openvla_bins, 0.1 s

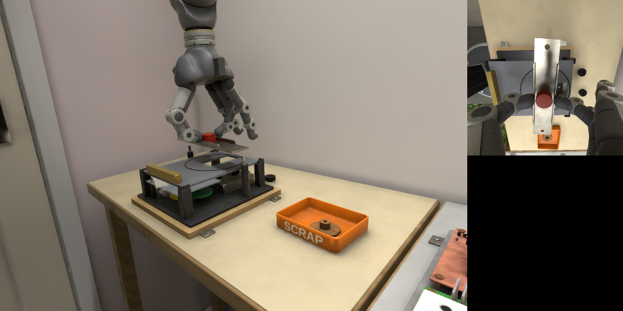R -51 -38 572, 7 96 26, 78 -22 59, 33, tips 0 -31 159, 30 104 173, 0 26 161, -30 95 176. Camera 1028, -7 -97 -25

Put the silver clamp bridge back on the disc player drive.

130 130 127 128 125 127 31 128 128 128 128 128 128 128 128 128 128 128 128
